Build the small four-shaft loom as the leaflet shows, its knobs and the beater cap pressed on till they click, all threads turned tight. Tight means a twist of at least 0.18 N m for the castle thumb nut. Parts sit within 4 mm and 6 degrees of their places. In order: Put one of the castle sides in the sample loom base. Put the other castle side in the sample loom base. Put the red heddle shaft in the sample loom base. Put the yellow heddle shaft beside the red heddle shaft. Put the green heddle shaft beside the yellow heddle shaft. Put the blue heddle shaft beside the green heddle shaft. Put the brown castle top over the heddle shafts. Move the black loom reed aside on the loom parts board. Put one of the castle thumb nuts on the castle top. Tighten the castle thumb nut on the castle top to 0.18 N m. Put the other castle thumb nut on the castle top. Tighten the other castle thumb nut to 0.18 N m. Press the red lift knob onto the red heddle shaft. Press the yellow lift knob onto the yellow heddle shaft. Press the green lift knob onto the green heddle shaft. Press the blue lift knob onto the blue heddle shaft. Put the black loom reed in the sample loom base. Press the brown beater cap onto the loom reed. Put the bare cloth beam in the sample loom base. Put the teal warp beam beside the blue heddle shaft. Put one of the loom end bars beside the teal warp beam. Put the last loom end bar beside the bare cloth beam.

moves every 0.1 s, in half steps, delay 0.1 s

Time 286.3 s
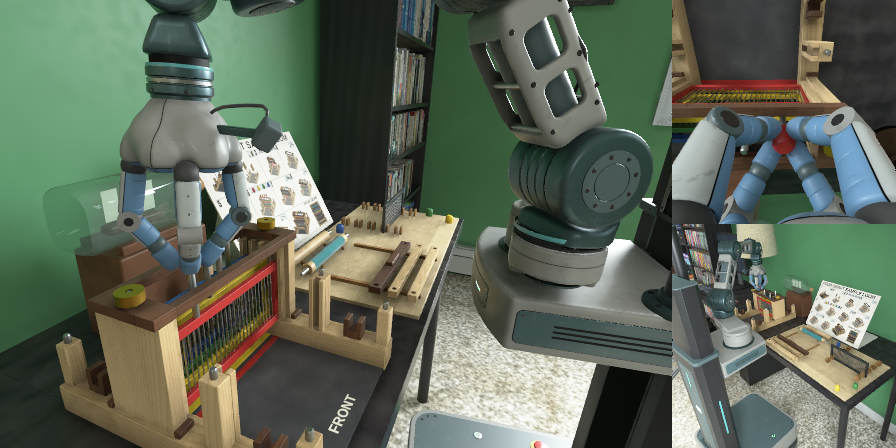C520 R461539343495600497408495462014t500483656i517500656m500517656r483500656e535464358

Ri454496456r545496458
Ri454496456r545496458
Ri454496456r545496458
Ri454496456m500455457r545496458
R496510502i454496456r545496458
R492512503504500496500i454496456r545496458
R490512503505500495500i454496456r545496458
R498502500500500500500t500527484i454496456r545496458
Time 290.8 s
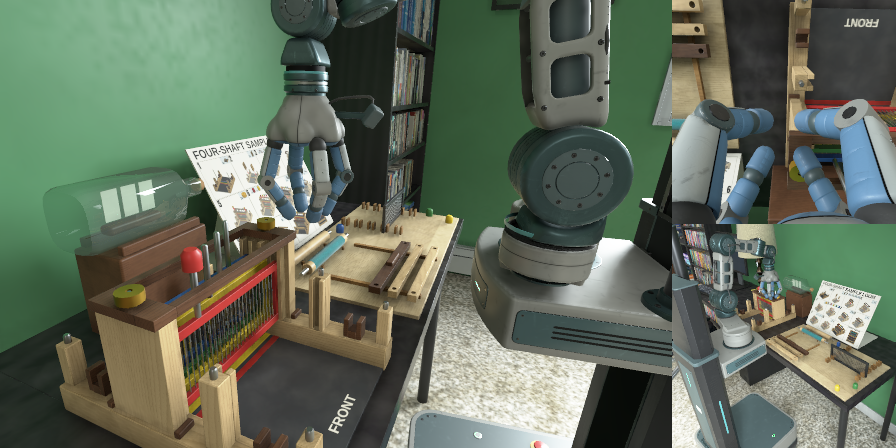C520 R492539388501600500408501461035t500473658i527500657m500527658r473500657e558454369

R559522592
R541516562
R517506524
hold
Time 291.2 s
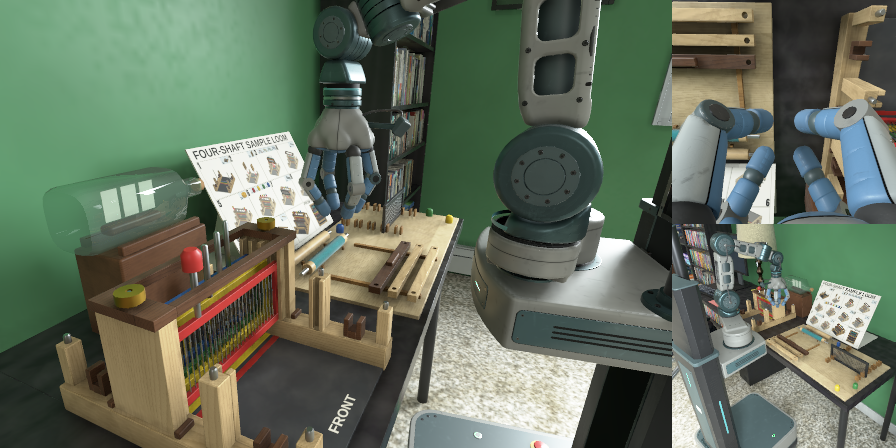C520 R503543406501600500408501462035t500473658i527500657m500527658r473500657e561453371

hold
R505498511
R515500524
R534508550
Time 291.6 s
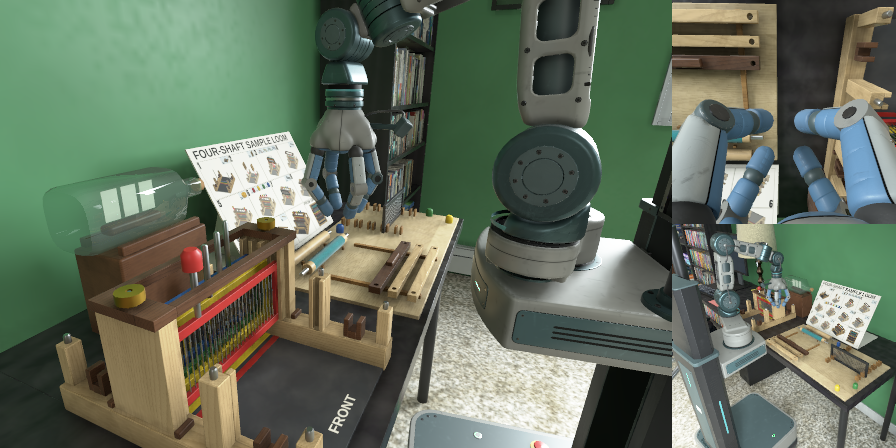C520 R504543407501600500408501462035t500473658i527500657m500527658r473500657e561453371

R551518573t500501500m500498500r501500500
R560524586m500499500
R563524589
R563524591e486506536
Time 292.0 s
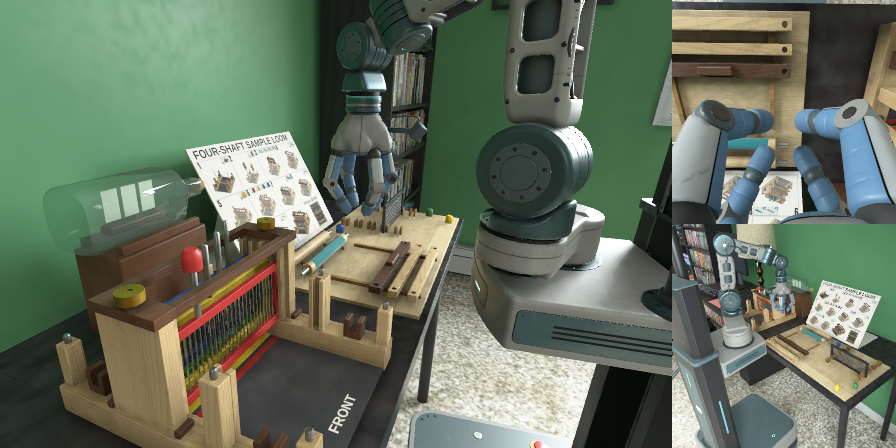C520 R514546421501600500408501462034t500473658i527500657m500526658r473500657e560453374

R563526591e487508544
R565526591
R563526593
R563526593
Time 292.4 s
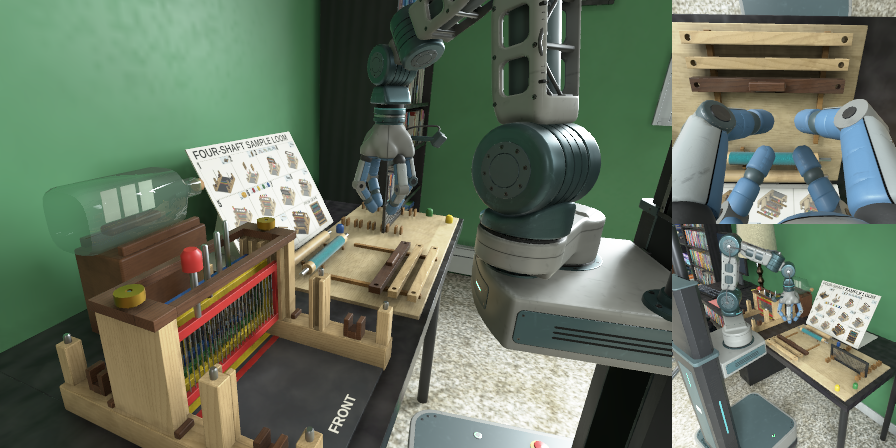C520 R528552440501600500408501461033t500474658i527500657m500526658r474500657e556454383

R563524589i499500501
R561524592
R563526591
R565526591502502500500
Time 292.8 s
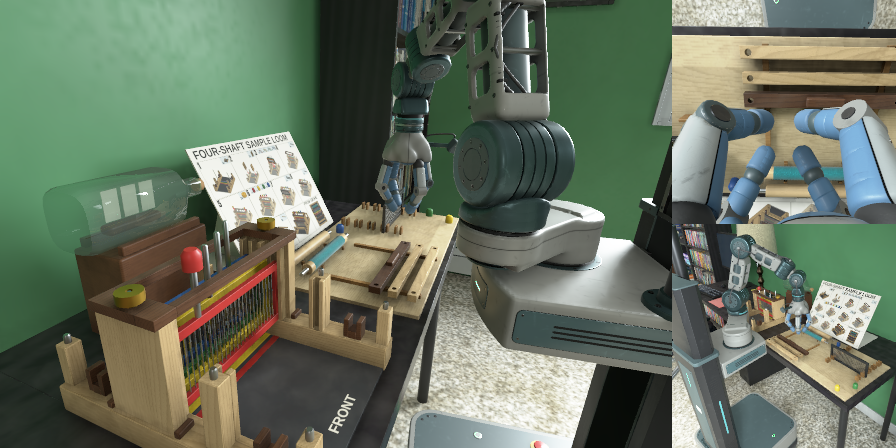C520 R541557460501600500408501461033t500474658i527500658m500526658r474500657e553456398

R563526591
R563524591
R563524589e516536581
R563526589e517538581
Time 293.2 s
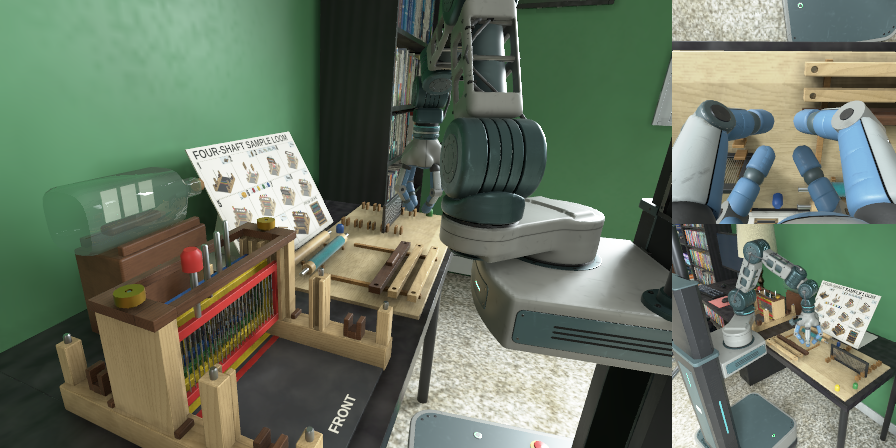C520 R555563479501600500407501462033t500474658i526500658m500526658r474500657e554461417

R563526589t500501500
R561526592
R563524591
R563524591
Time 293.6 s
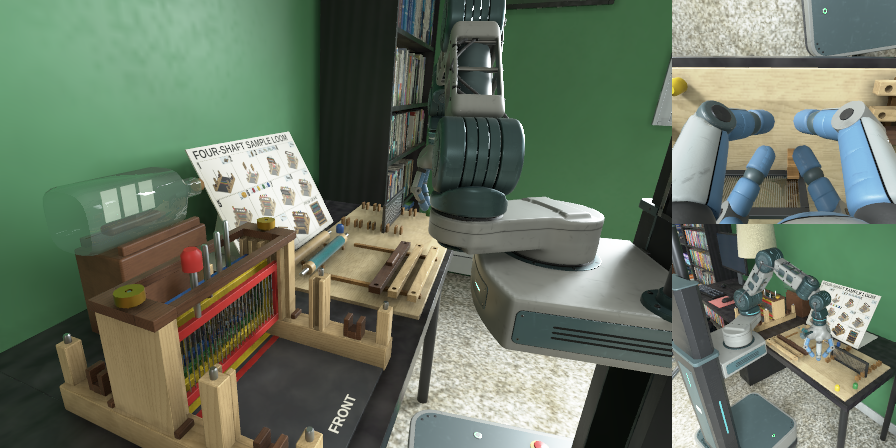C520 R568568498501600500407501462033t500474658i526500658m500526658r474500657e558469435

R563526591
R561526590
R556522582
R541516562
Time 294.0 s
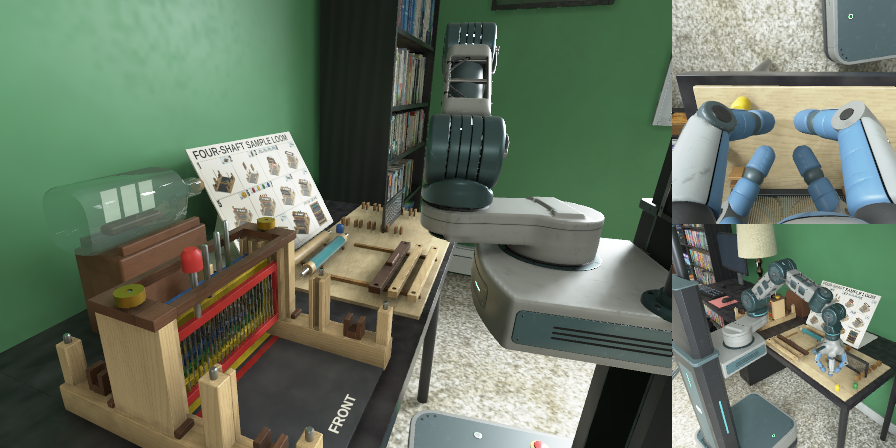C520 R582574517501600500407501462032t500475657i526500658m500526658r474500657e564478454

R527510539e516528530
R512504519
hold
hold
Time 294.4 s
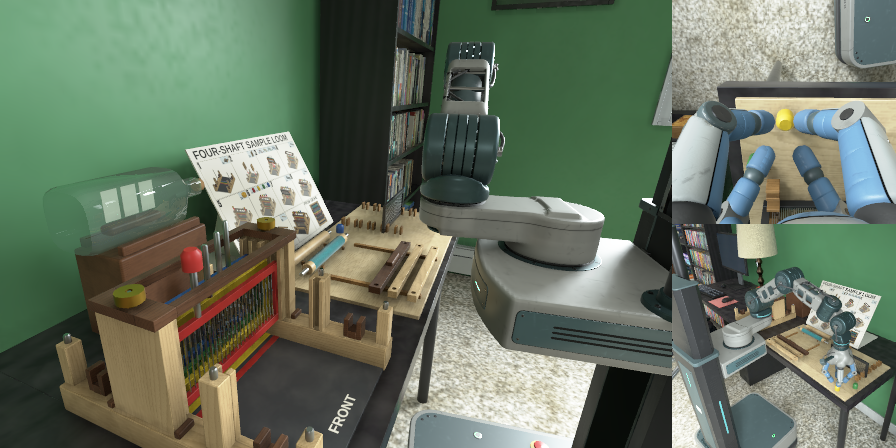C520 R589576527501600500407501462032t500475657i526500658m500526658r474500657e568484463

R500500500
R500500500
R500506500
R498516498500500502500
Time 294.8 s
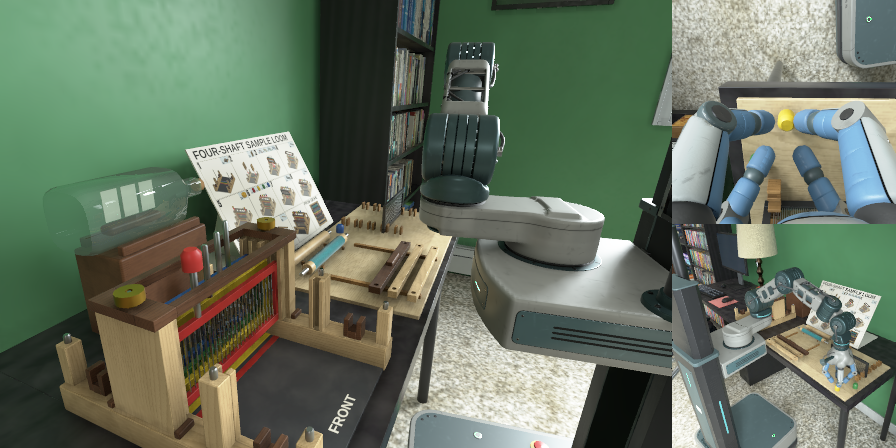C520 R589576527501600500407501462032t500475657i526500658m500526658r474500657e568484463

R496528496
R498538498
R498540498
R500532498
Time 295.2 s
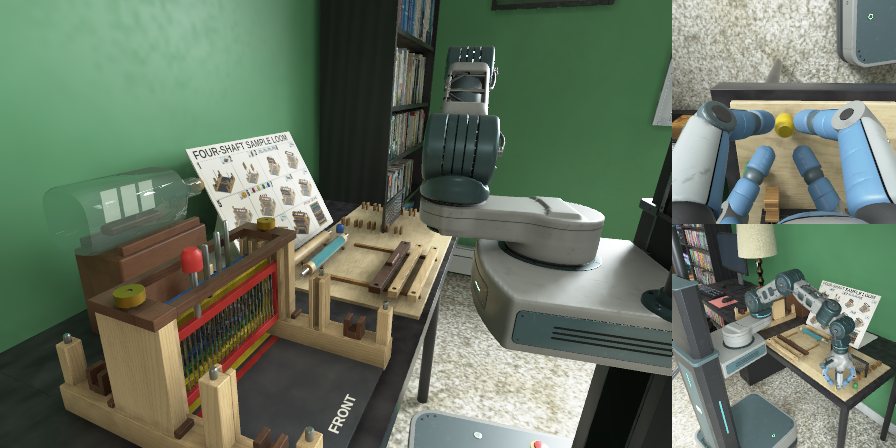C520 R588582527500600500407500462032t500475657i526500658m500526658r474500657e569486464

R500520500t500512500i487500500m500487500r512500500
R500510500
Rt500504499i496500499m500496499r504500499
Rt500509494i484500491m500484491r515500492
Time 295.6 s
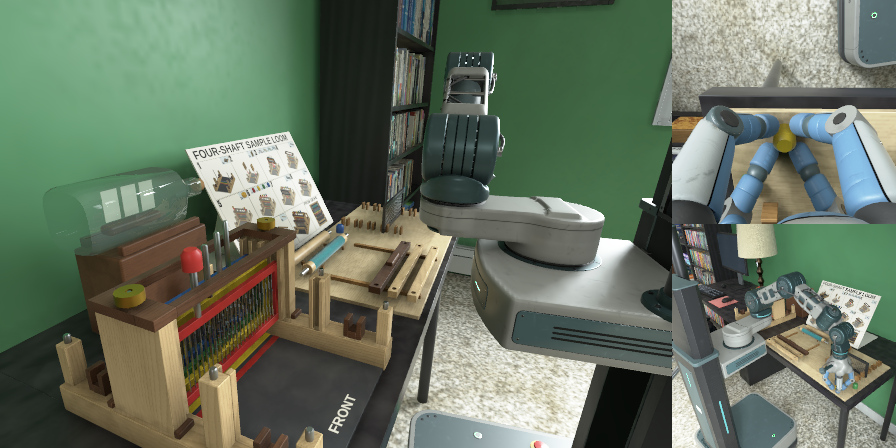C520 R588587526500600500407500462018t500482658i519500659m500519659r481500658e569489465

Rt500522485i466500475m500466475r532500477
Rt500531478i454500461m500454461r544500463
Rt500531477i454500459m500454459r544500461
R500500500t500526482i460500467m500459467r539500469
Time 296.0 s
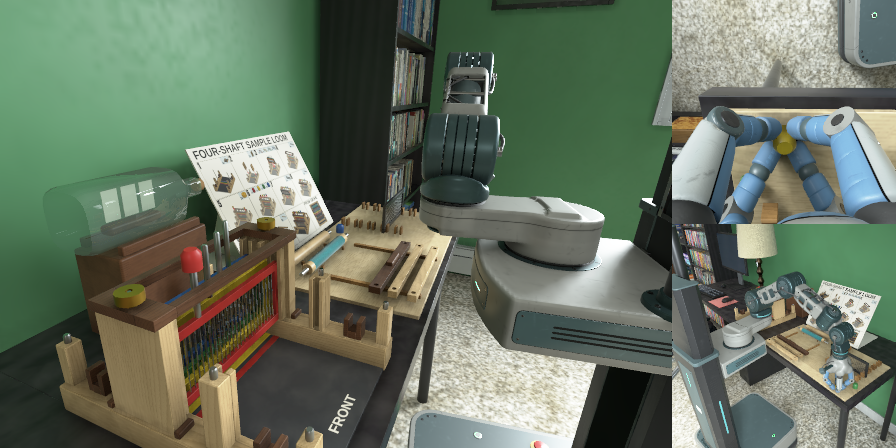C520 R588587526500600501407500462015t500484656i517500657m500518657r483500656e569489465

Rt500521487i466500475m500465475r533500477
R500498500
R498486496
R493474489
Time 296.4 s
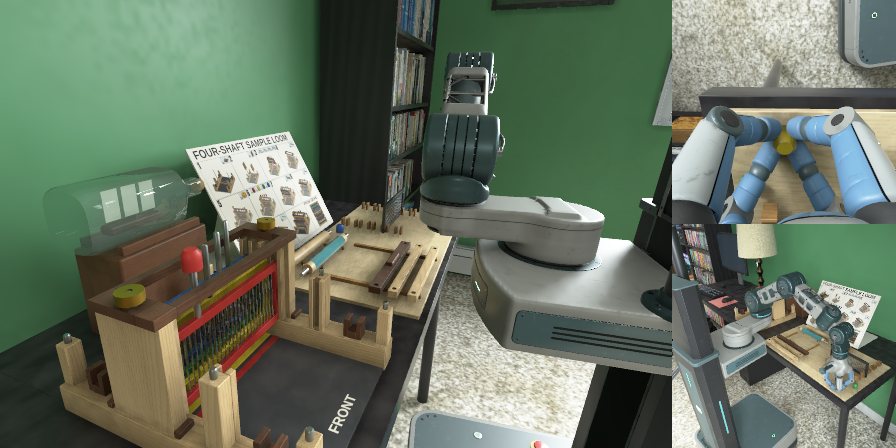C520 R588586526500600501407500462015t500484656i517500657m500518657r483500656e569489465

R473470463500498500500
R454468437500496500500
R440468418500496500500
R437470413498496500500t500523486i463500473m500463472r535500475
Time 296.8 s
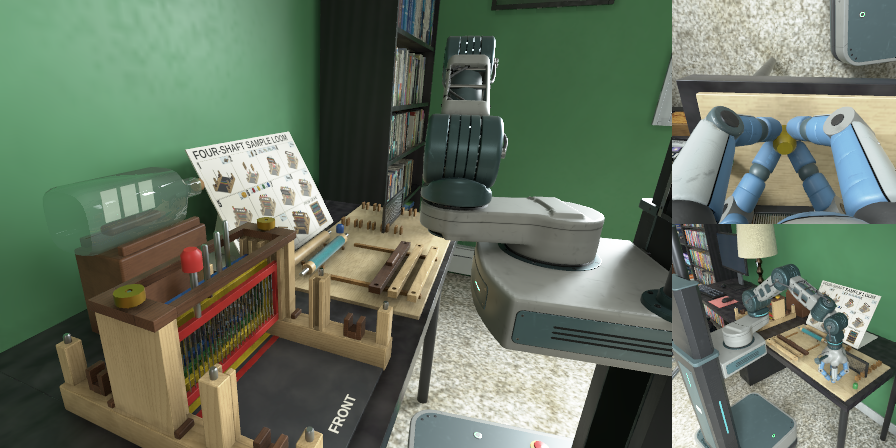C520 R581580517500600501408500461015t500484656i517500657m500518657r483500656e565482457

R437472411498494500500t500526483i460500468m500459467r539500470
R435472411498494500500t500529480i456500462m500455461r542500464
R435472411498496500500t500530479i455500460m500454459r544500462
R435472413498496500500
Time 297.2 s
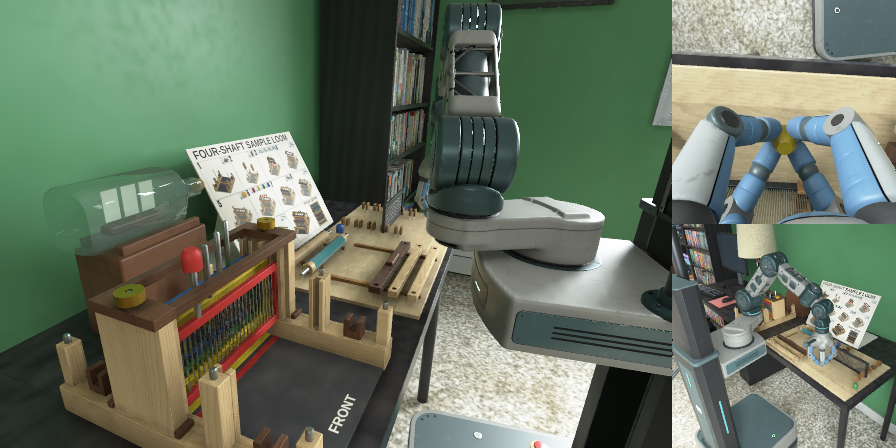C520 R567574498500600501410500457014t500484655i517500657m500517657r483500656e559472439

R435472411498494500500e482468414
R437472411498494500500
R437472411498494500500
R435472413t500527482i458500465m500457464r540500467
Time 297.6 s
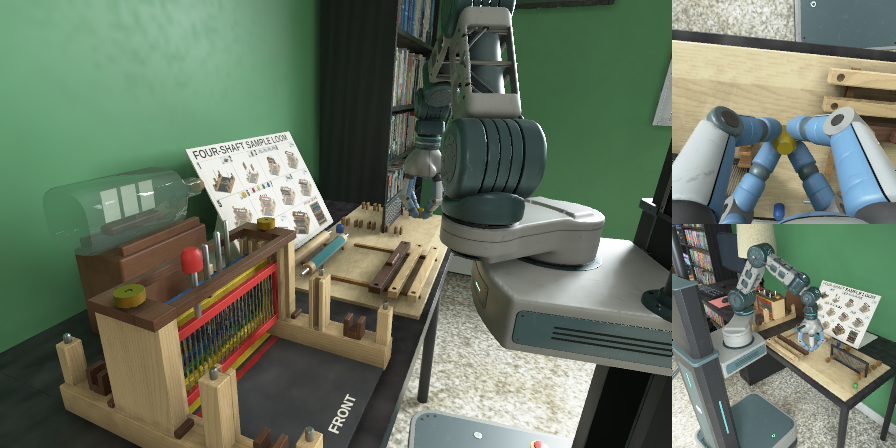C520 R554568479500600501411500454014t500484655i517500657m500517657r483500656e555464421

R435472413498496500500t500530479i455500460m500454459r544500462
R435472413498494500500
R435472413498494500500
R435472411498494500500m500454458
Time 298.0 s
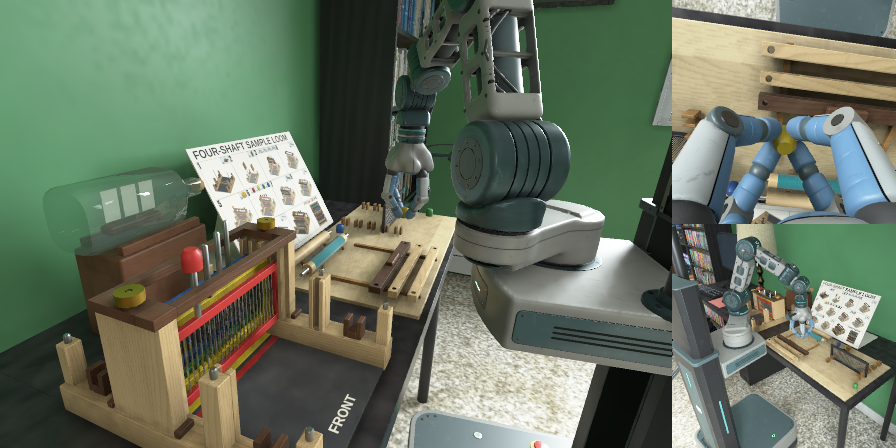C520 R540562461500600501413500451014t500484655i517500657m500517657r483500656e553458403

R437472411500494500500
R437472413
R435472413498496500500
R435472413498494500500
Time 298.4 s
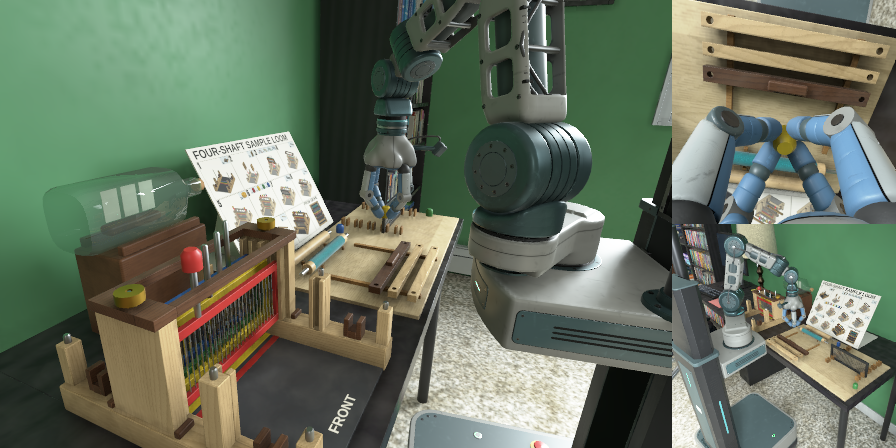C520 R526556442500600501415501448014t500484655i517500657m500517657r483500656e554455387

R437472413498494500500
R437472411498494502500
R435472413498494502500
R435472413498494500500
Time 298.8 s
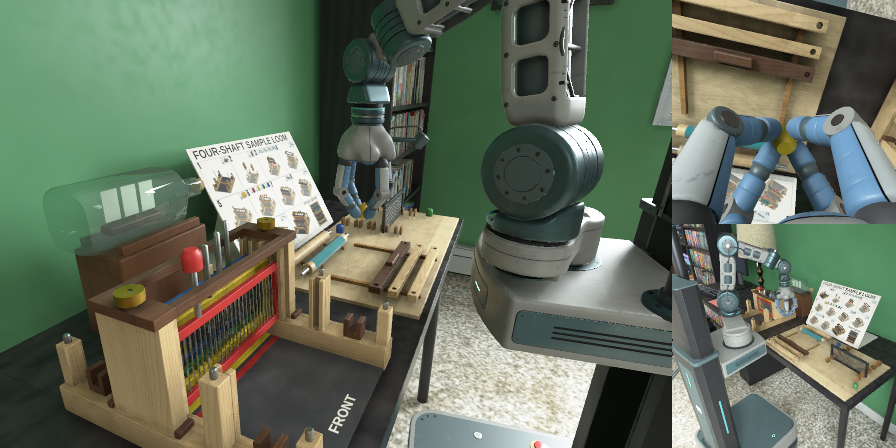C520 R513550423500600501417501444014t500484655i517500657m500517657r483500656e558453377

R435472413498494500500
R435472413
R437472413498496500500
R437472413498494500500
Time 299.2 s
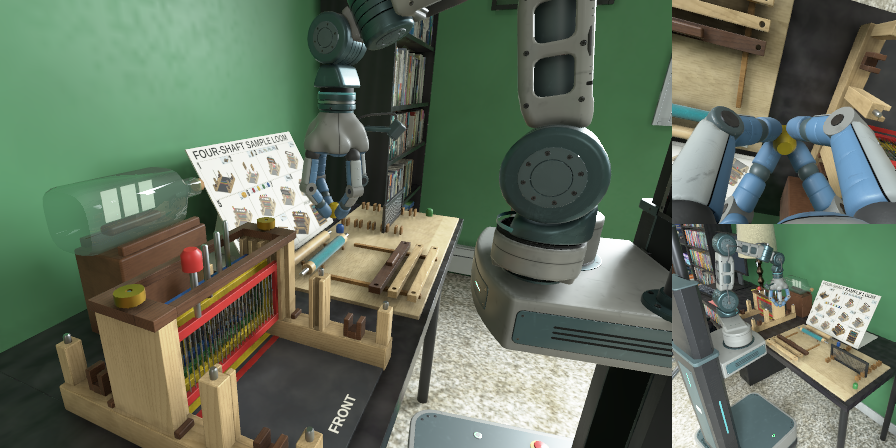C520 R499544404500600501419501442014t500484655i517500657m500517657r483500656e558453372

R435474413498494502500
R435472413498494502500e474512483
R435472413500494500500
R437472411500494500500t500529480
